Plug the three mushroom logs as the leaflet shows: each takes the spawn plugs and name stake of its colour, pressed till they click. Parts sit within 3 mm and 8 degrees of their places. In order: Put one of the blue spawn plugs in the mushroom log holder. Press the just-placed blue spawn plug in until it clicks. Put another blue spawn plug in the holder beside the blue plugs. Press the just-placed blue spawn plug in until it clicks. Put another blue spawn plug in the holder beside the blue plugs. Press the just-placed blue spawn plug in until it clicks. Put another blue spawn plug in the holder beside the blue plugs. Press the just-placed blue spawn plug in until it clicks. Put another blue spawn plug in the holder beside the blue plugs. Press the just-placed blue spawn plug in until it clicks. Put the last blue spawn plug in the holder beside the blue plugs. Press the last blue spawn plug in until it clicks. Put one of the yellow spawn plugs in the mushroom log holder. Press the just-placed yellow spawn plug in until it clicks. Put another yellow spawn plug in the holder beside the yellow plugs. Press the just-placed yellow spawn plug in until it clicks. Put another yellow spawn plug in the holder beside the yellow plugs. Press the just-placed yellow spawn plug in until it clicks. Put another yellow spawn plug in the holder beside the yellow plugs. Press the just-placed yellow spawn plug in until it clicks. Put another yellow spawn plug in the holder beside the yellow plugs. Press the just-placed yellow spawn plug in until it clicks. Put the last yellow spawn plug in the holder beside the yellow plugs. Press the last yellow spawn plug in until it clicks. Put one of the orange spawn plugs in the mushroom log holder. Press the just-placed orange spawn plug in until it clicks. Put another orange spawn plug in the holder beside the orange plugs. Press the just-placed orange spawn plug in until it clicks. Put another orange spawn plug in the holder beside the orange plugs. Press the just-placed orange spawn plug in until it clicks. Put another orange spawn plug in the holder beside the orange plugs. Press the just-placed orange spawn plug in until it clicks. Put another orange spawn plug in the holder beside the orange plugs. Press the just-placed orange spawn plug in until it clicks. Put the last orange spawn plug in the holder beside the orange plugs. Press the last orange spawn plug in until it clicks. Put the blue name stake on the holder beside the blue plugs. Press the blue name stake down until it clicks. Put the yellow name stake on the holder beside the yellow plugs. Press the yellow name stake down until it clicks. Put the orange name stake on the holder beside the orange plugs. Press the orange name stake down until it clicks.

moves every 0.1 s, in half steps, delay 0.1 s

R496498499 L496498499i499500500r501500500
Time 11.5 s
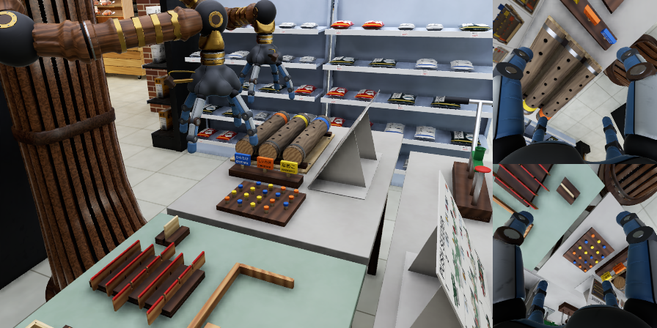C524 R476585485500600500548500587195t500390679i609500679m500609679r391500679e377520452 L513587605500600500452500412195t500610679i610500679m500390679r390500679e456522692

R489498496 L493502495t500494500i494500500m500506500r506500500
R476496490 L490510485t500488500i488500500m500512500r512500500
R454492477 L481522471500504500500t500489500i488500500m500512500r512500500
R429488463 L472536452500510500500t500491500i489500500m500511500r511500500
R414484453 L464544441500518498500t500494500i489500500m500511500r511500500e516514461
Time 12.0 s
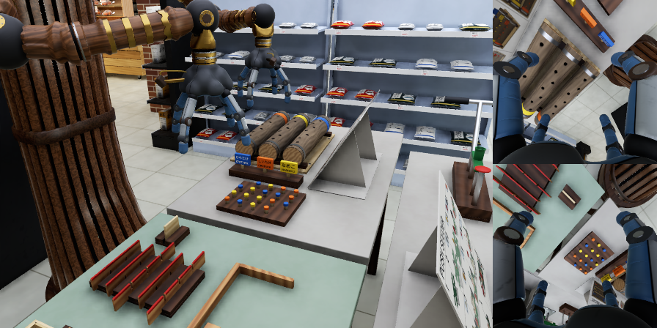C524 R468583481500600500548500588195t500390679i609500679m500609679r391500679e368522448 L510593599499600500449499414173t500597679i596500679m500404679r404500679e457525688

R407484448 L462548437500528498500t500495500i489500500m500511500r511500500e520508460
R405484448 L464548437500532498500t500495500i489500500m500511500r511500500e522508458
R403484451 L466548437500532500500t500493500i489500500m500511500r511500500e521510454
R403484450 L466548439500534500500t500492500i489500500m500511500r511500500e519510452
R407482450e412466467 L464548439498534500500t500491500i489500500m500511500r511500500e517508453
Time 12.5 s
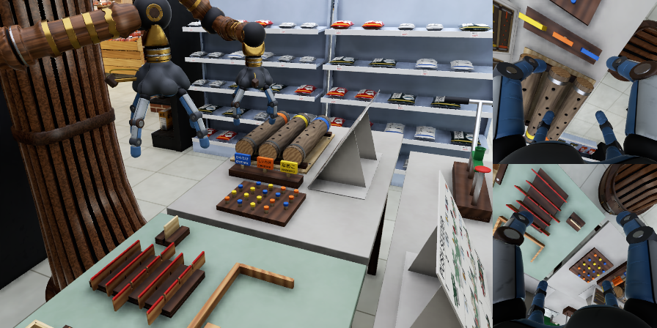C524 R445580468501600500548500588195t500390679i609500679m500609679r391500679e346524444 L502605583500600501429500430149t500588679i581500679m500419679r419500679e461527680

R405482450e413448459 L464550439498532498500t500491500i488500500m500511500r512500500e517508451
R403482449e409460474 L464550439498532498500t500491500i488500500m500512500r512500500
R403484450e407476490 L464548439498534500500t500491500i488500500m500512500r512500500
R405484450 L464548441500534500500t500491500i488500500m500512500r512500500
R407484452 L467548442500528498500t500490500i488500500m500512500r512500500
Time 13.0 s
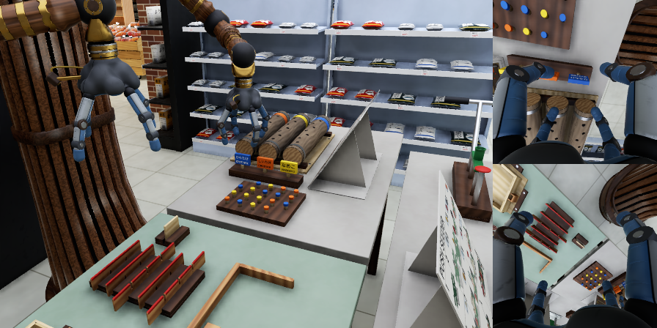C524 R420575454501600500548500588195t500390679i609500679m500609679r391500679e319516437 L493619565499600501410500456118t500574679i564500679m500436679r436500679e466529666

R412484453 L469546444498520498500t500488500i488500500m500512500r512500500
R425488461 L472542452498512498500t500488500i487500500m500513500r513500500e500512449
R439490471 L478534465498506500500t500488500i487500500m500513500r513500500
R456492481 L486524476498502500500t500487500i487500500m500513500r513500500
R474494488 L492516485t500487500i487500500m500513500r513500500
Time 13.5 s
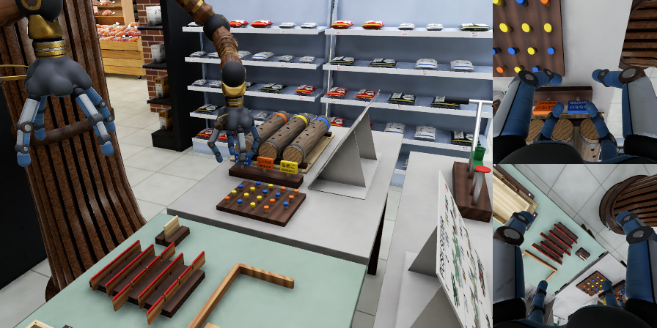C524 R399572443500600500548500588195t500390679i609500679m500609679r391500679e296510440 L486631552500600501405500469082t500556679i545500679m500454679r455500679e467533651

R487496496 L495508495t500487500i487500500m500513500r513500500
R494498501 L498502500t500487500i487500500m500513500r513500500
Lt500487499i488500499m500512499r508500499
R498498502 Lt500487499i493500499m500507499r507500499
Lt500487499i496500499m500505499r505500499
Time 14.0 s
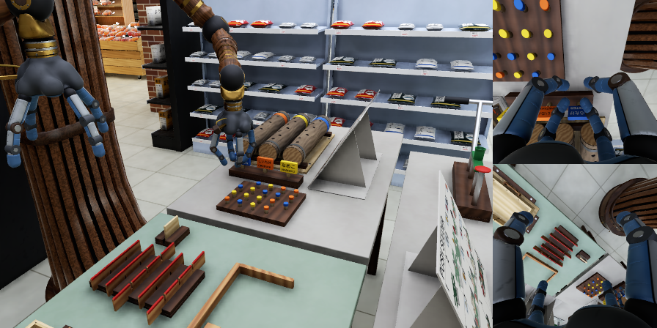C524 R397572441500600500548500588195t500390679i609500679m500609679r391500679e293509441 L485633550500600500405500469040t500533679i526500679m500474679r472500679e466534649

Lt500497498i493500497m500507497r508500497
L499498504t500488493i477500488m500523488r524500488
R499496506 Lt500497501i500500501m500500501r500500501
L499498504t500493498i493500496m500507496r507500496
Lt500487493i484500489m500516489r516500489
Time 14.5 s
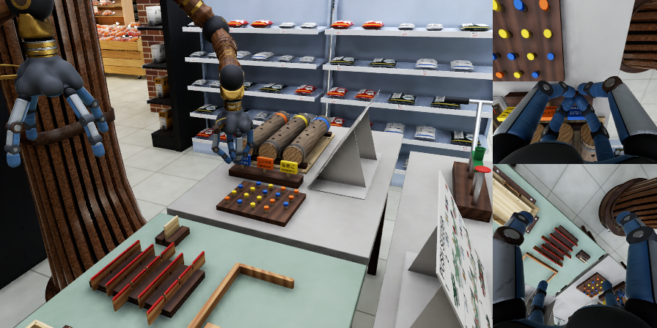C524 R397572441500600500548500588195t500390679i609500679m500609679r391500679e293509441 L485632550500600500405500469018t500522676i515500675m500485675r485500675e466534649

Lt500502502i508500503m500492503r492500503
hold
Lm500487507 B501500500
B507499500
B518496500
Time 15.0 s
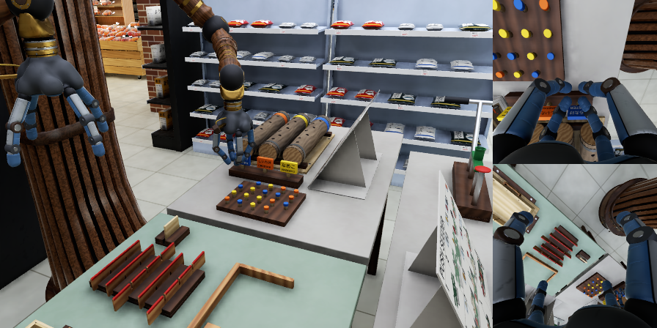C524 R397572441500600500548500587195t500390679i609500679m500609679r391500679e293509441 L485632550500600500405500469027t500524679i523500678m500477678r477500678e466534649

Lr499500501 B528494500
B535493500
B539493500
B538493500
B531494500
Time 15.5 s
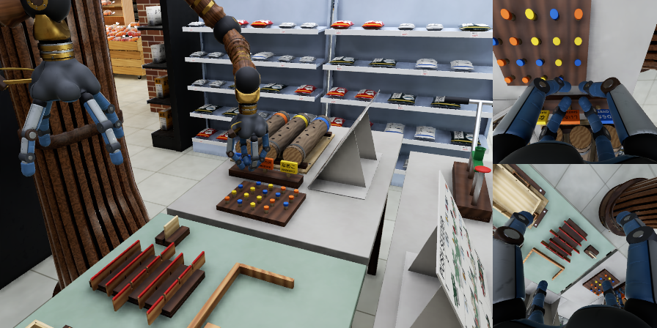C524 R413572428500600500548500588195t500390679i609500679m500609679r391500679e308509428 L501633537500600501405500469028t500524679i524500678m500476679r475500679e481534636

B521495500
B510498500
hold
hold
hold
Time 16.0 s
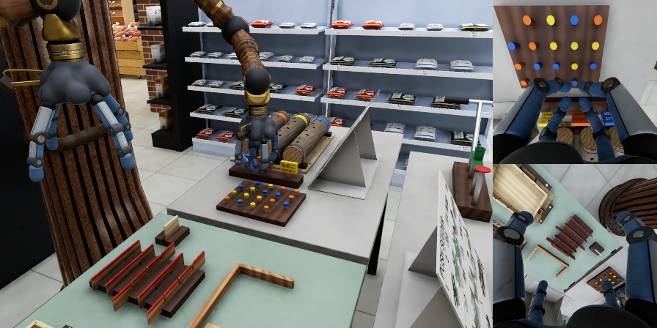C524 R416572425500600500548500587195t500390679i609500679m500609679r391500679e311509425 L504632534500600500405500469028t500524679i524500678m500476679r475500679e485534634

L504502499
hold
hold
hold
hold
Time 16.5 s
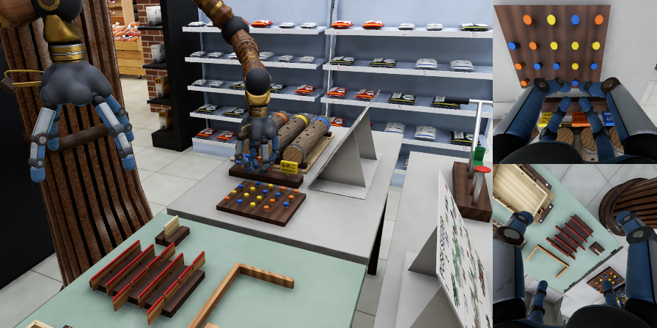C524 R417572425500600500548500588195t500390679i609500679m500609679r391500679e312509424 L505633534500600500405500469028t500524679i524500678m500476679r475500679e485534633

hold
L499508504
L500520502
L500536502
L501546504
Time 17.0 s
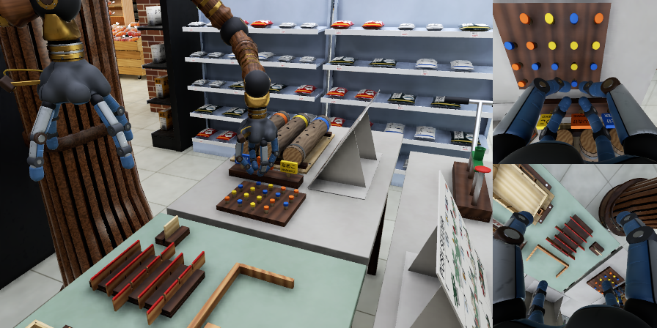C524 R416572425500600500548500587195t500390679i609500679m500609679r391500679e312509424 L505635534500600500405500469028t500524679i524500678m500476679r475500679e485535633

L496544503
L498536502t500497500i498500501m500502500r503500500e494506489
L499524504t500495500i496500501m500505500r505500500e498502490
L499516504t500495500r505500500
L498508502498500500500t500495500i494500500m500505500r506500500
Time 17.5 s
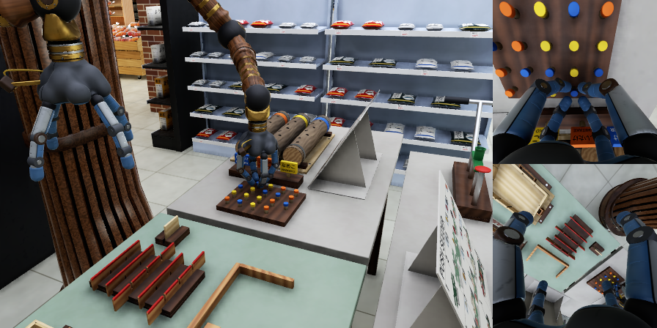C524 R416572425500600500548500587195t500390679i609500679m500609679r391500679e312509424 L504646535500600500405500469020t500520679i521500679m500480679r479500679e482537629

Lt500495500i494500500m500505500r506500500
Lt500495500i494500499m500505500r506500499
Lt500495500i493500499m500505500r506500499
L500496502t500500499i498500500m500501500r503500500
L500484502t500497498i494500497m500506497r505500497
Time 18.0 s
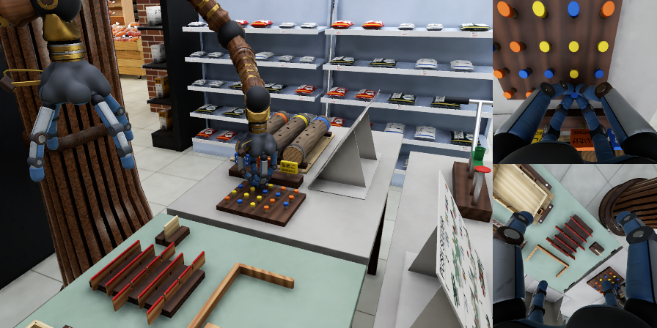C524 R416572425500600500548500587195t500390679i609500679m500609679r391500679e312509424 L504646535500600500405500469012t500515680i516500680m500483680r484500680e482538629

L499470504t500494496i490500494m500510494r510500494
L501452508t500491495i486500492m500513492r513500492
L508440515e520480521
L524438537t500492496i488500493e522472539
L538444563r511499494e519470556
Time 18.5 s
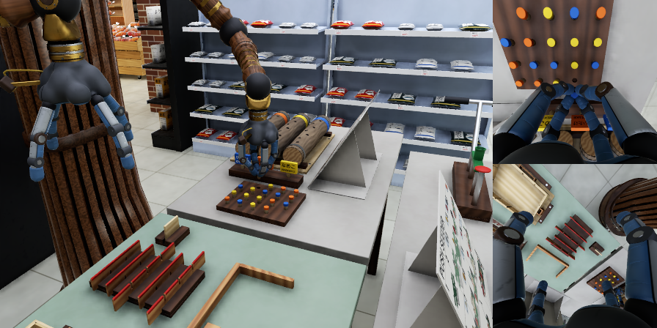C524 R416572425500600500548500587195t500390679i609500679m500609679r391500679e312509424 L506635537500600499405500469010t500514678i515500679m500485679r486500679e484535634

L547452580e514470565
L552458585e510468565
L554462587e508468564
L554464587e506468562
L554466587e503466558
